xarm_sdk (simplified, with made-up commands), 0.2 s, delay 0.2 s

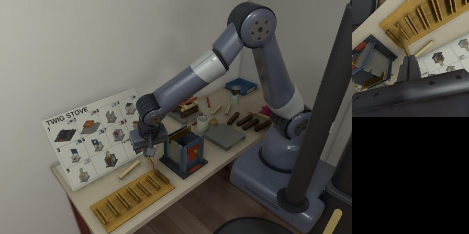R 355 386 179, 31 -9 -95, 29 96 0, 2. Base. Camera -210 749 748, 63 -56 -54, -66 -75 -1
arm.set_servo_cartesian([355.1, 386.2, 178.8, 179.7, 18.7, 163.2])
arm.set_gripper_position(14)
base.move(0.0, 0.0, 0.0)

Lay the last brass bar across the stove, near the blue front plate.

arm.set_servo_cartesian([356.8, 340.0, 207.2, 179.7, 18.6, 146.3])
arm.set_gripper_position(0)
